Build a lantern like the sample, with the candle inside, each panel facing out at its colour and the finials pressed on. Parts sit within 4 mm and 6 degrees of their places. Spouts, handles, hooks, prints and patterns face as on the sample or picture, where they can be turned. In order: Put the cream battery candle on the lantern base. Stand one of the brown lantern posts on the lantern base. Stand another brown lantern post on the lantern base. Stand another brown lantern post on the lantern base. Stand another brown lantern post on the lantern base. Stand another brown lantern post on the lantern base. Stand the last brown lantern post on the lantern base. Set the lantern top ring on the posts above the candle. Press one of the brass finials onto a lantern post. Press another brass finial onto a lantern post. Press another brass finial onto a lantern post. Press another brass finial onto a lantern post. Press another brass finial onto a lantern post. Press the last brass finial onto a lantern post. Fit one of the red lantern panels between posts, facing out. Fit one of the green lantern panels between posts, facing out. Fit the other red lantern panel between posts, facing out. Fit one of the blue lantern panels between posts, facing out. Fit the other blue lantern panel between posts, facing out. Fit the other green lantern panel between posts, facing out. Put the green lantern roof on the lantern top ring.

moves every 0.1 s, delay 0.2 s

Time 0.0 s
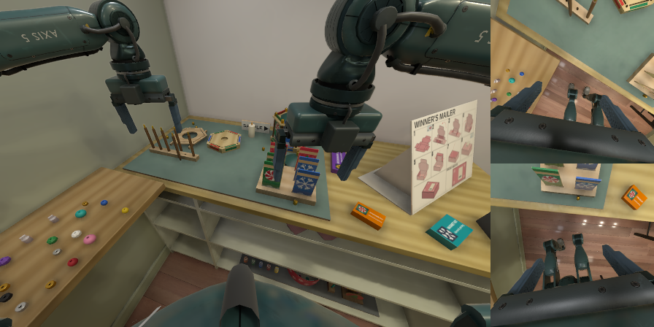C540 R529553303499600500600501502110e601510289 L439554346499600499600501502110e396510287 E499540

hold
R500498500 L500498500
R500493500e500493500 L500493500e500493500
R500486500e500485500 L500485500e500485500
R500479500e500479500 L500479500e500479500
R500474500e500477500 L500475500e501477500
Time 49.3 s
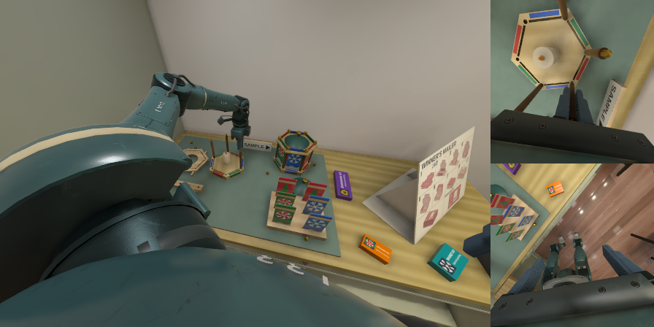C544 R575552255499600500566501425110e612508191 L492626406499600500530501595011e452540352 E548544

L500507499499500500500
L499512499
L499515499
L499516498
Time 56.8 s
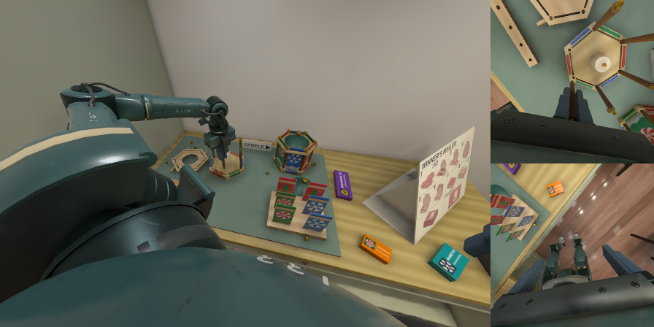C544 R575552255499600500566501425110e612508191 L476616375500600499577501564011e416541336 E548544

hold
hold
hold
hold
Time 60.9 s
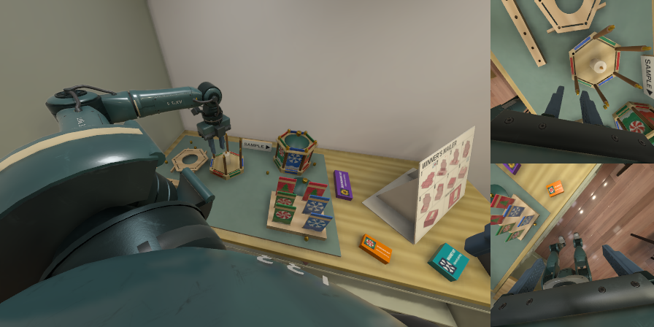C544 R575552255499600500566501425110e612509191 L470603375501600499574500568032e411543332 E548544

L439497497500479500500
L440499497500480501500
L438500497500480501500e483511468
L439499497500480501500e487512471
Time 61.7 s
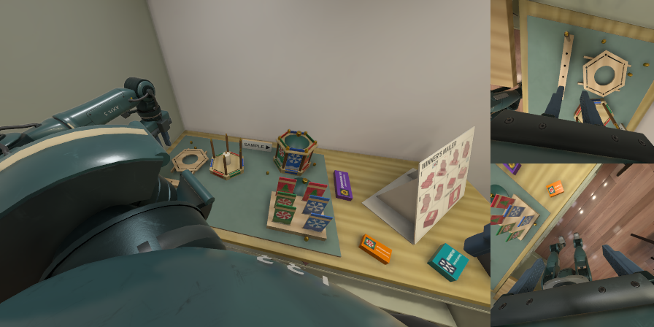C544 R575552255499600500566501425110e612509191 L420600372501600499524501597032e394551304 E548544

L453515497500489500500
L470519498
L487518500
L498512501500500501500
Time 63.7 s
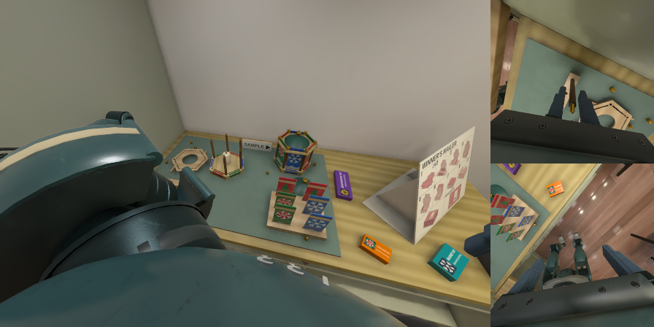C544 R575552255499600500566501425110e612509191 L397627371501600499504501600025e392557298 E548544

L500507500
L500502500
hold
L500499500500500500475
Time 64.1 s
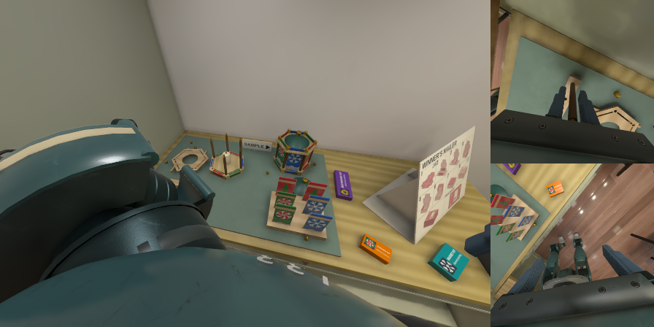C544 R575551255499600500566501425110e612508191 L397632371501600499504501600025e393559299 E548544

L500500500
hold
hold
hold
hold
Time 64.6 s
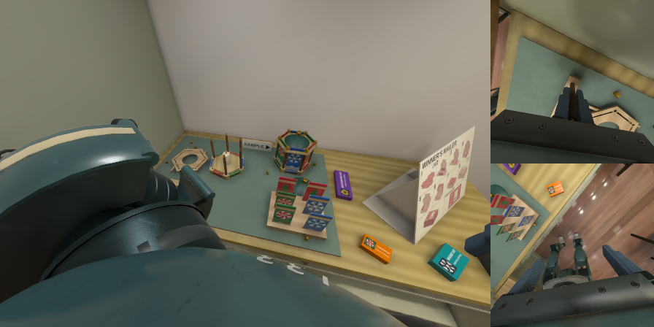C544 R575551255499600500566501425110e612508191 L397632371501600499504501600011e393559299 E548544

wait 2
L500490500
L502478500
L512468502e498493499
L526465505e500494503
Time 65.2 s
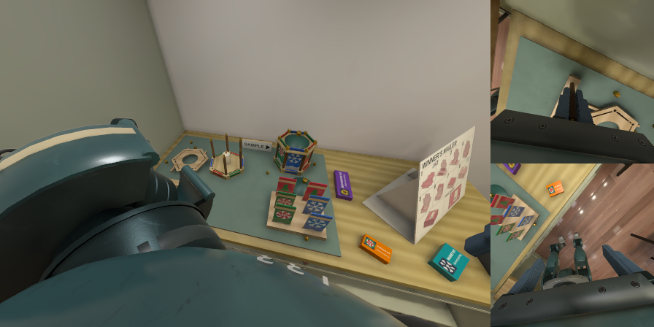C544 R575551255499600500566501425110e612508191 L397630371501600499504501600011e393558299 E548544

L540472509e503495512
L551482511500500500500e506496519
L556490513e508496522
L556493513e510493526
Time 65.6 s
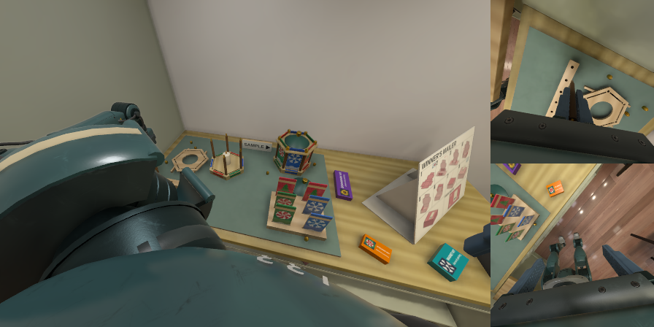C544 R575552255499600500566501425110e612509191 L407617373501600499504501600011e393556300 E548544

L556495512e513494529
L557495512500500499500
L557496512
L557498512
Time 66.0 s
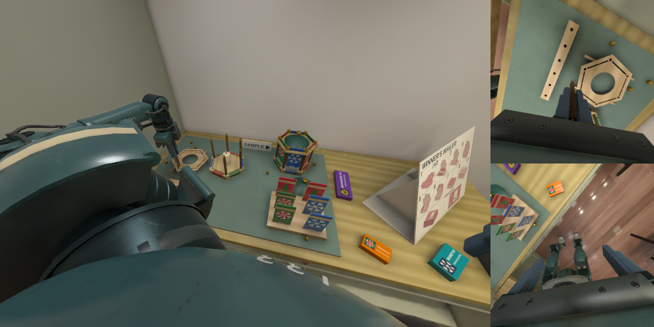C544 R575552255499600500566501425110e612509191 L430614378501600499504501600011e397553312 E548544

L552505511501501499500
L544512510
L528518506
L511518503
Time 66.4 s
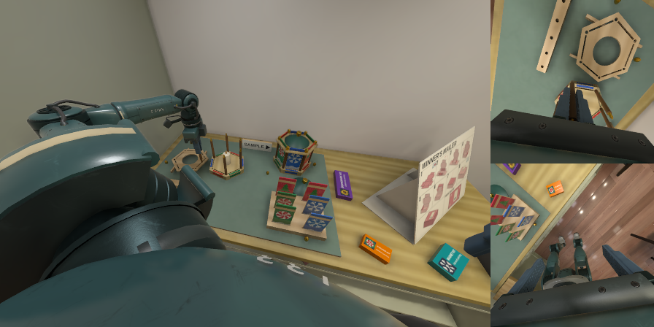C544 R575552255499600500566501425110e612509191 L453613383501600499504501600011e406546326 E548544

L502512500
hold
L499500500
hold
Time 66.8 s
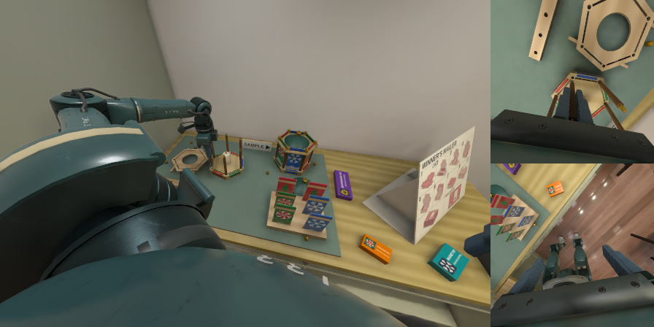C544 R575552255499600500566501425110e612509191 L461620384501600499504501600011e412543332 E548544

hold
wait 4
L499504500
L499507501500500501500
L499510501
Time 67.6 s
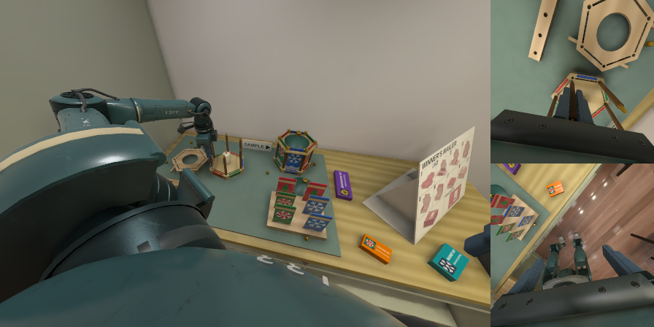C544 R575552255499600500566501425110e612509191 L460620384501600499504501600011e411543332 E548544

L500512500
L500512500
L501510500
L500506500
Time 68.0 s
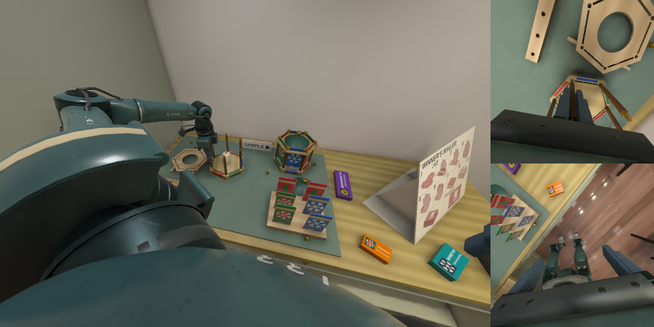C544 R575552255499600500566501425110e612509191 L460624384501600499504501600011e413543333 E548544

L500503500
hold
hold
L500507500
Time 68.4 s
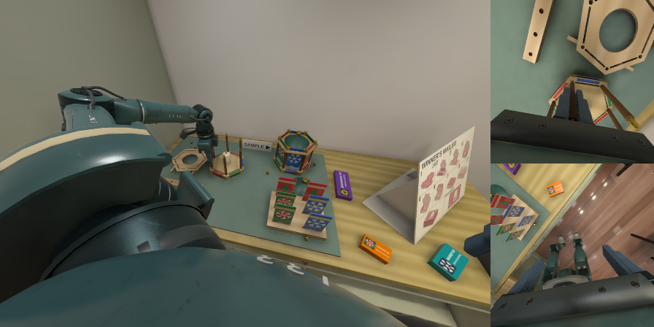C544 R575552255499600501566501425110e612509191 L460626385500600499504501600011e414542334 E548544

L500512499
L500515499499500500500
L499515499
L499511499
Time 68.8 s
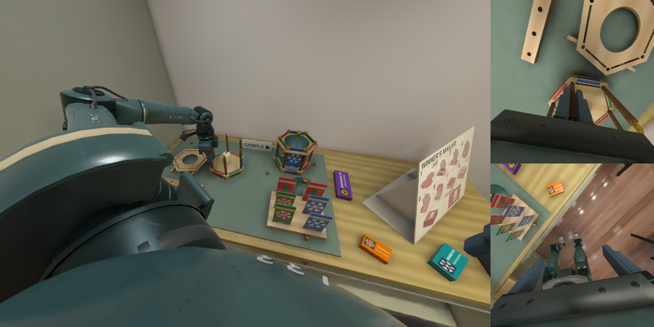C544 R575552255499600501566501425110e612509191 L460629385500600499504501600011e415542335 E548544

hold
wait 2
L500504499
L500502499500500500512
L500501500
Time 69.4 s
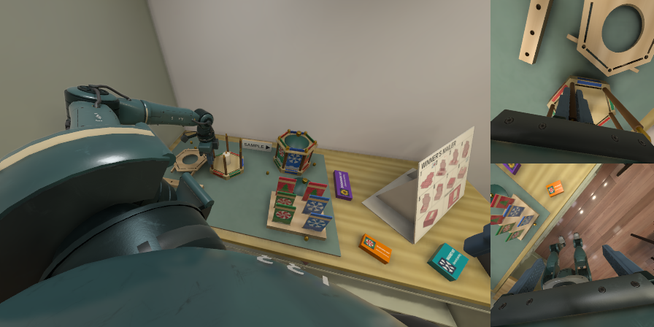C544 R575552255499600501566501425110e612509191 L460630385500600499504501600011e415542336 E548544

hold
hold
L500497499
L500488500
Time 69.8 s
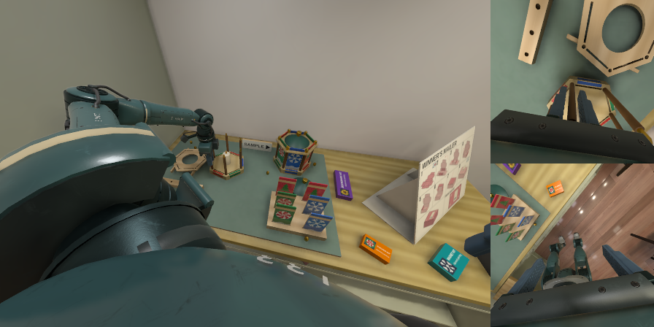C544 R575552255499600500566501425110e612509191 L460630384500600499504501600023e415542335 E548544

L500475500
L500459500
L498449501499498500538
L489453507499489500500
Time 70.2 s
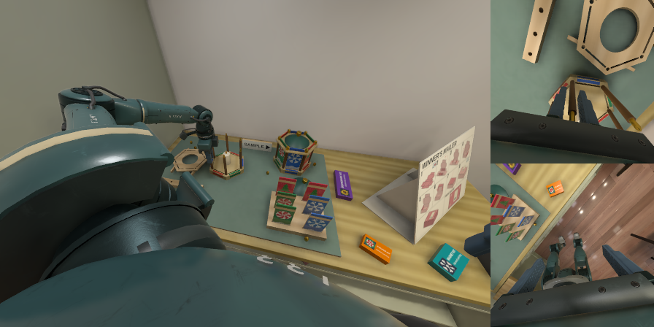C544 R575552255499600500566501425110e612509191 L460623384500600499504501600023e412543332 E548544

L478467513500477500500
L470490518500466500500
L468509521500459500500
L472526518500456501500
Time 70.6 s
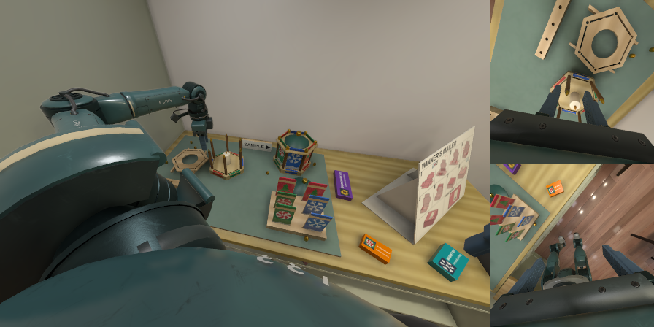C544 R575552255499600500566501425110e612509191 L456607387501600499488501599047e409543330 E548544

L479536514500456500500
L487541509500460500500
L493542506500466500500
L498536503501479500500
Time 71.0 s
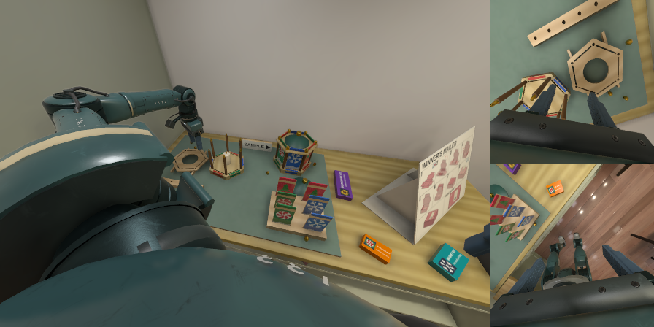C544 R575552255499600500566501425110e612509191 L444615395501600499432502573061e411543331 E548544

L499527500
L500514499
L500504500
L500500500500500500500
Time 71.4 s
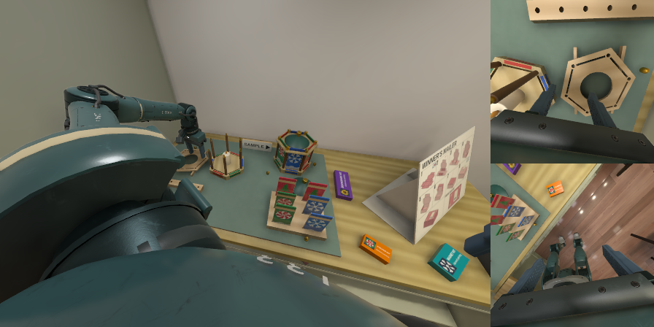C544 R575552255499600500566501425110e612509191 L442631396501600499411501546061e415542335 E548544

L500500500
L500501500500500500495
L500508501
L500517501
L501524500
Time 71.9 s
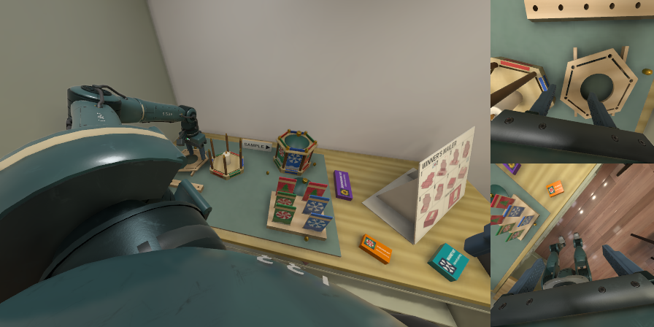C544 R575552255499600500566501425110e612509191 L442632396501600499411501546059e416542336 E548544

L501525500
L500521500
L500514500
L500507500
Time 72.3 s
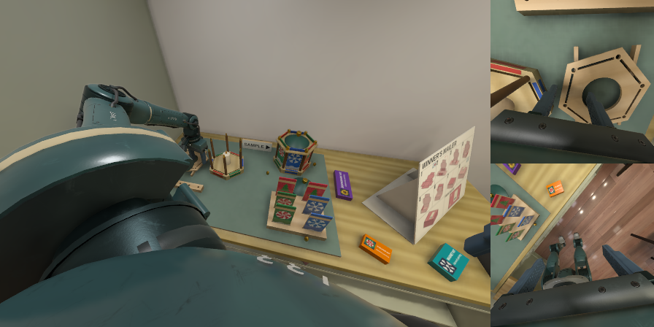C544 R575552255499600500566501425110e612509191 L442640396501600499411501546056e421542339 E548544

hold
hold
L500499500500501499460
L500499500500500499460
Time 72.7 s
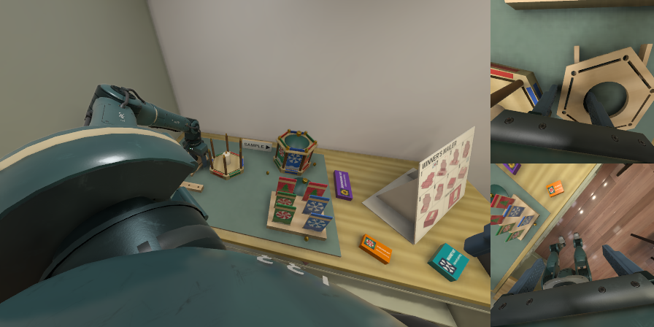C544 R575552255499600500566501425110e612509191 L442644396501600499411501546056e423543341 E548544

L500500500500500500460
L500500500500500501460
L500500500500500500490
L500500500500500500490
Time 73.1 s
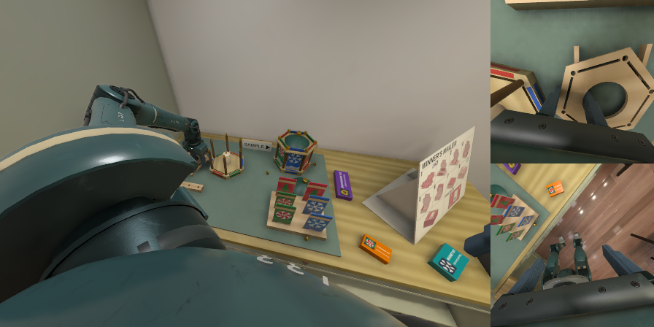C544 R575552255499600500566501425110e612509191 L442644396501600499411502546042e423543341 E548544

L500500500500500500490
hold
hold
hold
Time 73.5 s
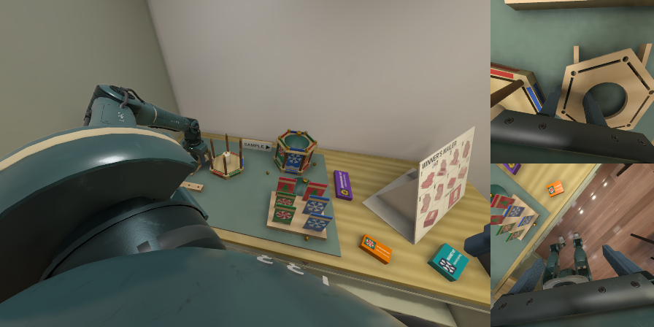C544 R575552255499600500566501425110e612509191 L442644396501600499411502547041e423543341 E548544

hold
L500490500
L500477500500501500500
L500461499500504500500
L501449499500507500500
L503443498500509500500
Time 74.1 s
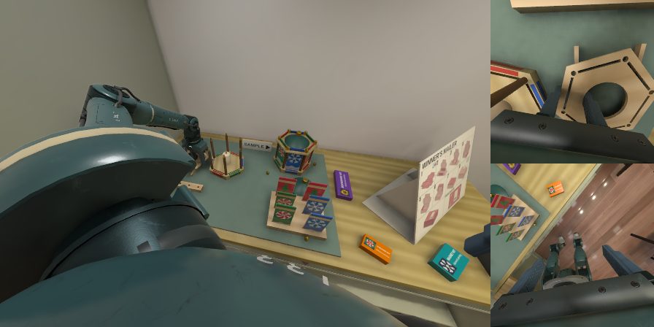C544 R575552255499600500566501425110e612509191 L442640396501600499412502547041e420542339 E548544

L505443497499511500500
L509443497499512501500
L514446495500512501500
L524449492500512500500
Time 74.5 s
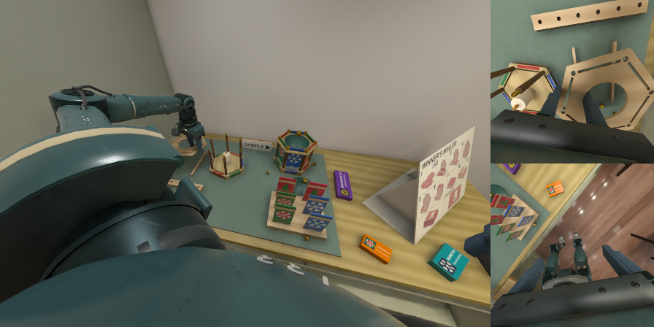C544 R575552255499600500566501425110e612509191 L444617396502600499419502558041e411542331 E548544

L532457489499512500500
L542474486499513500500
L550493483500513500500
L554508482500512500500
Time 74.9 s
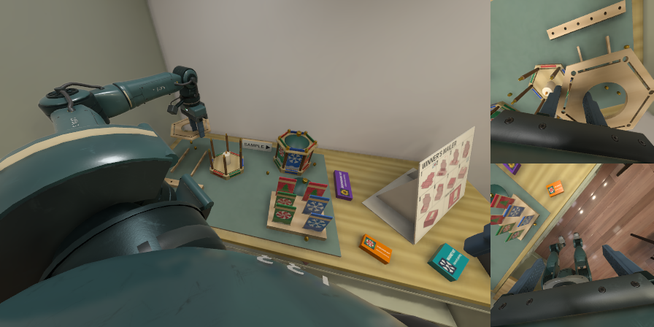C544 R575552255499600500566501425110e612509191 L453596393501600499430501572041e411541331 E548544

L553517483500512499500
L546524485500509499500
L538528487500505499500
L523526492
